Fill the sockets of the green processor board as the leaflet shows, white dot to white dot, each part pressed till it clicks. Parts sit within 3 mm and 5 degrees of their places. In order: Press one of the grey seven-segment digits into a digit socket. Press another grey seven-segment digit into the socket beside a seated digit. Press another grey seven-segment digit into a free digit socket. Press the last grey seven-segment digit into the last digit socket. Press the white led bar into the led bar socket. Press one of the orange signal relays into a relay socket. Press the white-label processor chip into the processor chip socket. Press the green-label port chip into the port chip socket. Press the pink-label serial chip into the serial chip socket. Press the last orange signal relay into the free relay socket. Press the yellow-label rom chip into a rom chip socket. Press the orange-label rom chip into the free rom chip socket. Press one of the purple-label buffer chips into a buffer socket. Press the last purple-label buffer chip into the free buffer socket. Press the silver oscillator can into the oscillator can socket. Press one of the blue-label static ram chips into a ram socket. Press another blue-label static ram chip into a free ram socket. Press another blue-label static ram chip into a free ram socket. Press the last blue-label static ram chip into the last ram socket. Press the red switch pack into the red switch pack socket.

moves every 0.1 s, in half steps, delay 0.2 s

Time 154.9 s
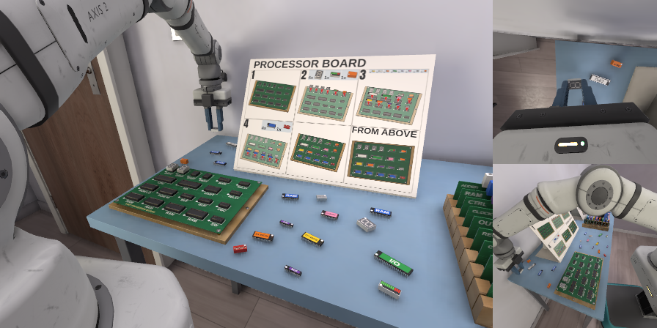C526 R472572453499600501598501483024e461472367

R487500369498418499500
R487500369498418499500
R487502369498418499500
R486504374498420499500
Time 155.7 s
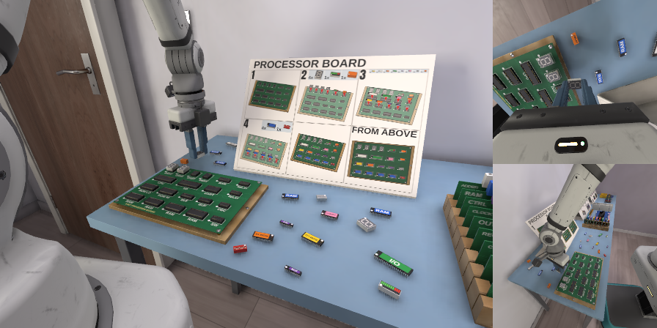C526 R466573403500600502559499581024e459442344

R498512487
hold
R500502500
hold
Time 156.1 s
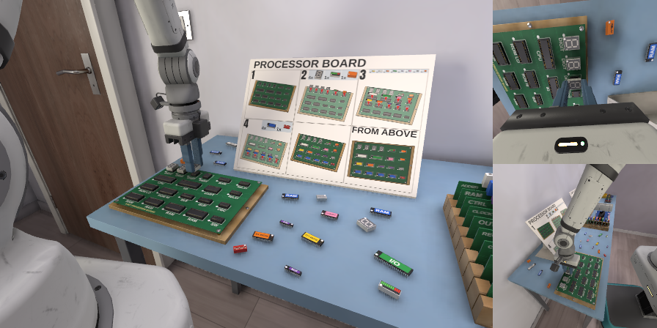C526 R465577395500600501543499590024e459441343

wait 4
R503502499
R503504499
R500504500
R497506501
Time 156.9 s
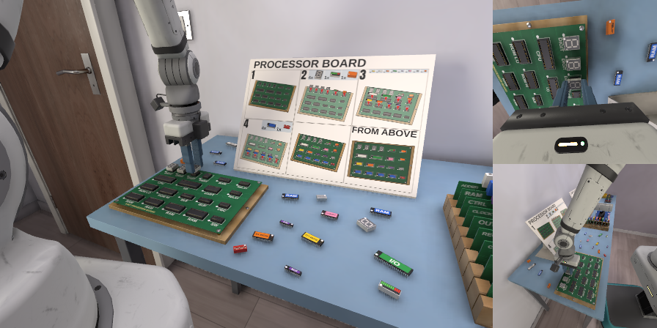C526 R466577395500600501543499590024e459441343

R496506502
R499504502
R500504500
R501504498
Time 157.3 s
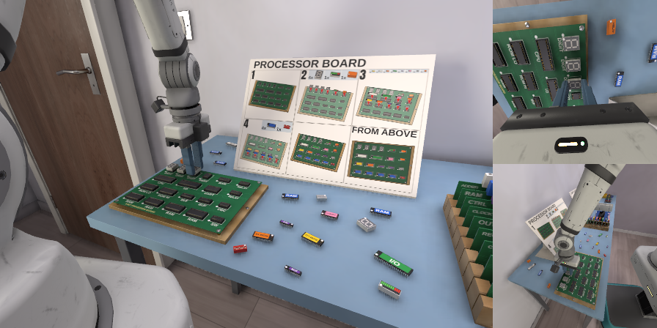C526 R465578395500600501543499590024e459442344

R501504498
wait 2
R501512498
R501520498
R501530498
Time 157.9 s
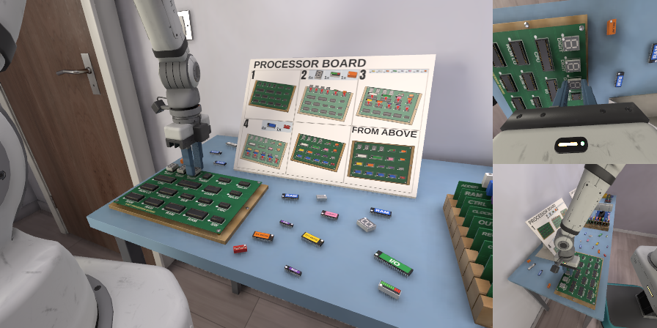C526 R465579395500600502543499590024e459442344

R501536498
R501536498
hold
hold
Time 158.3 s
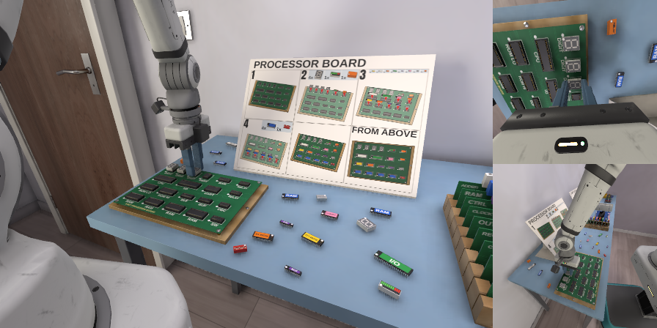C526 R465579395499600502543498590024e459443345

R501518498
R501504498497500501511
R501500498
hold
hold
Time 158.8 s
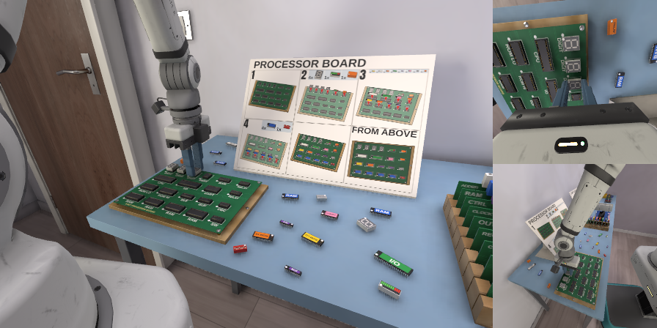C526 R465579395499600501543499590026e459442344

hold
R500494500500502500500
R504490498500504500500
R519484488500514500500
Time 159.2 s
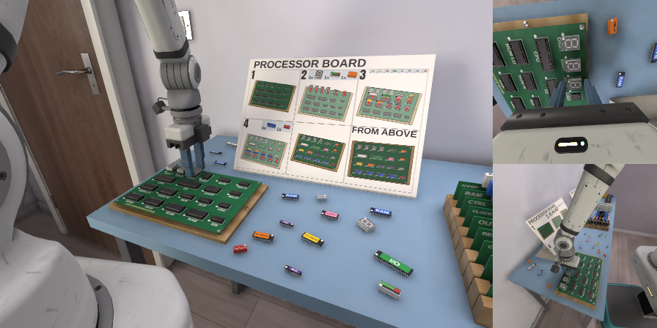C526 R465579395499600501544499590035e459442344

R538480477500528500504
R562484461500548500500
R583492450498564499500
R597498442498574499500
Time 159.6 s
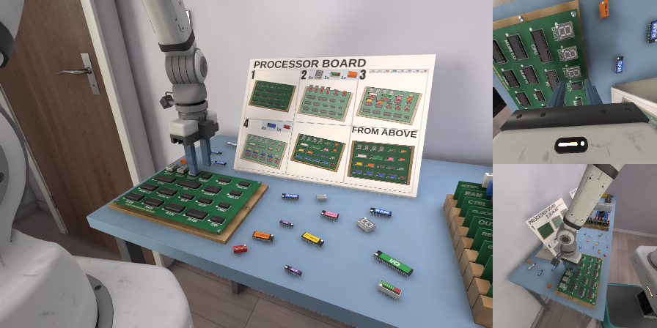C526 R473575390499600501561499579039e463439340

R602500438500578500500
R604500435500580500500
R604500435498580499500
R603502437498580499500
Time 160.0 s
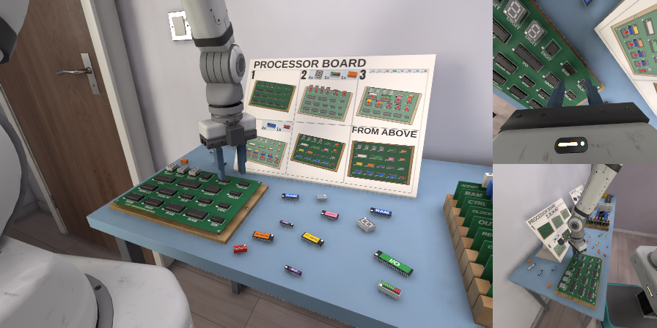C526 R495575377499600502594500533039e475437333

R604500438498580499500
R604500438498580499500
R604500438500580500500
R604502438500580500500
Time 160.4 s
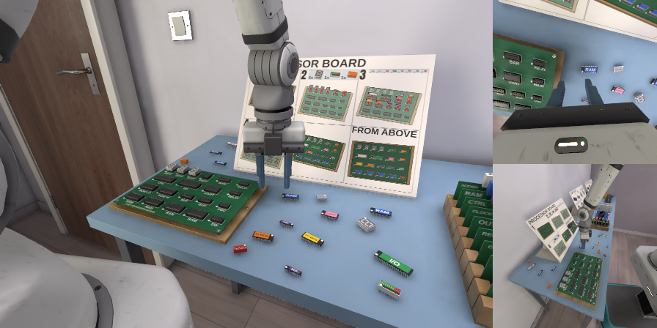C526 R517575363500600501596500473039e488437325

R603502437498580499500
R597502442498576499500
R588506449498568499500
R569512460498552499500
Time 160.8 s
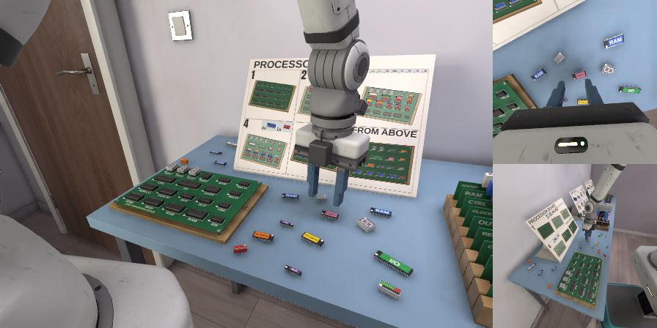C526 R539575350500600501565501424039e499439318

R546514475498534499500
R522510488500518500500
R508506495
hold
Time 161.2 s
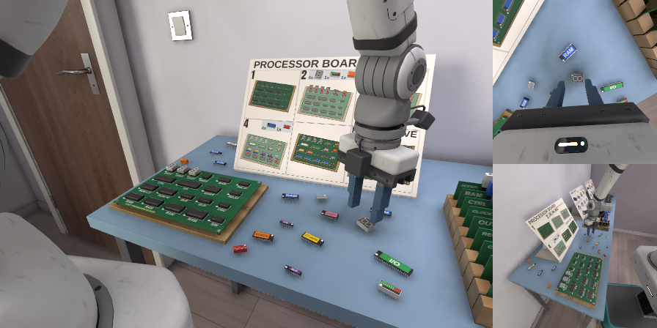C526 R550578344500600500542500409039e506442315

hold
R500500500
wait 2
R498508499
R498516499500502500500
R499520497
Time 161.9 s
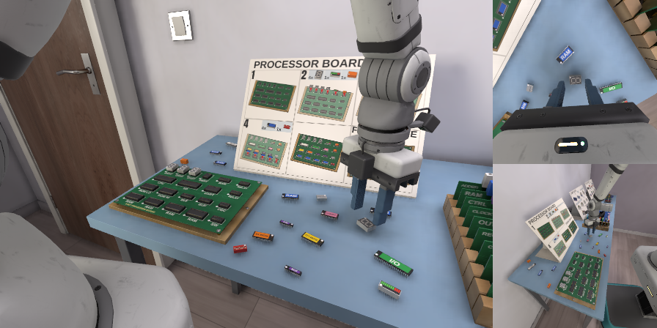C526 R550578343500600501541501409039e507443315

R501520498
R500516500
R500512500
R500506500
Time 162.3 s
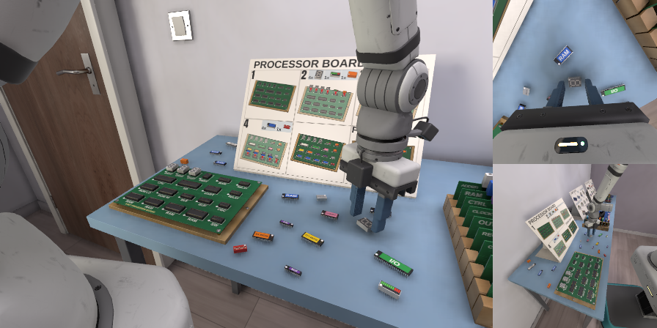C526 R550583343500600501540501408039e509445316

R500502500500500500461
R500500500
hold
hold
